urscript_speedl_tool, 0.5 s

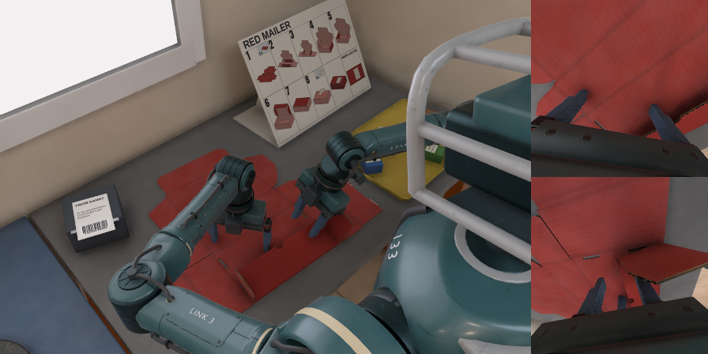R 83 799 683, -33 94 -9, 60 14 -79, 50. L -63 821 650, 0 100 1, 98 0 -21, 108. Base. Camera 836, -1 69 72, 100 1 0

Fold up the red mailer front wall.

speedl(in_tool([-0.024, 0.019, -0.085, -0.02, 0.00, -0.02]), a=5) # right
rq_move(140) # right
speedl(in_tool([0.000, 0.000, 0.000, 0.00, 0.00, 0.00]), a=5) # left
rq_move(4) # left
set_base([0.000, 0.000, 0.000])
